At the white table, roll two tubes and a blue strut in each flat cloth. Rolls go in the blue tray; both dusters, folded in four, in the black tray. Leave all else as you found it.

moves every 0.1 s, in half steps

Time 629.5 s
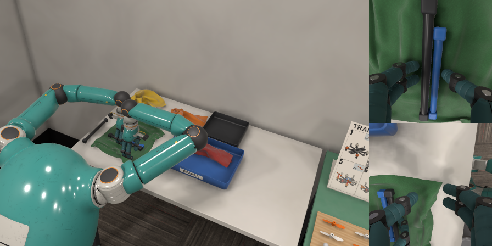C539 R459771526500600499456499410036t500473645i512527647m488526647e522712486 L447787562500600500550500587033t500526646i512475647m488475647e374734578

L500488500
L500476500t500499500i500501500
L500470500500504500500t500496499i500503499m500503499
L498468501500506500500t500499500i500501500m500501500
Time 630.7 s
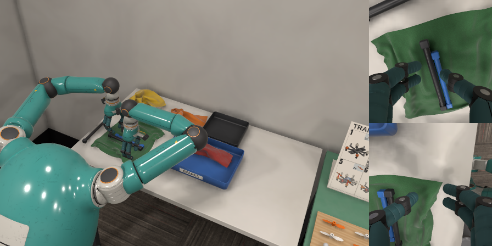C539 R459771526500600499456499410036t500473645i512527647m488526647e522712486 L435773567501600500577499563027t500523645i512479647m488478647e362728580

L464502517500536500500t500500501i500499500m500501500
L464500517499538502500t500501500i500498500m500499500
L465500515499538502500m500498501
L466502515500536500500t500501500
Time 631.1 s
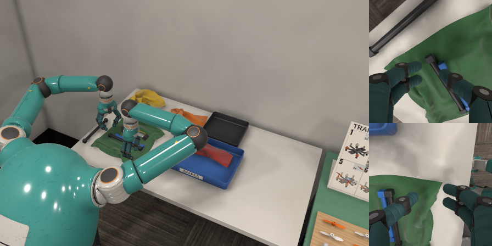C539 R459771526500600499456499410036t500473645i512527647m488526647e522712486 L428773571500600500592500540026t500522645i512479646m488479646e354729581

L466502515500536500500
L466500515502536501500
L467502513502536501500
L470502512500536500500
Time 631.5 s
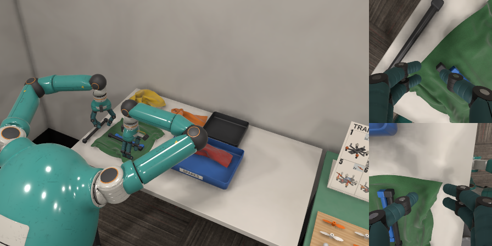C539 R459771526500600499456499410036t500473645i512527647m488526647e522712486 L420774574500600501599500514027t500522645i512478646m488479647e347730582

L471502513500536500500
L474504511499534502500
L476506512499532502500
L478508510500530500500
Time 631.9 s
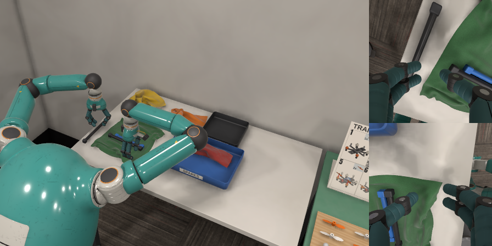C539 R459771526500600499456499410036t500473645i512527647m488526647e522712486 L415774577500600500599500488027t500522645i512478646m488479647e341731582

L479512509500530500500
L481516507500528500500
L483518508500524500500
L485518508500522500500e484502498
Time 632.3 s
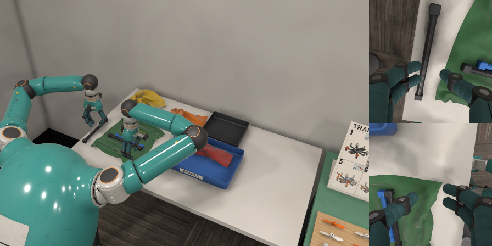C539 R459771526500600499456499410036t500473645i512527647m488526647e522712486 L411777578500600500595500468027t500522645i512478646m488479647e337733581

L488516507500522500500
L491512504500518500500
L493508502500510500500
hold
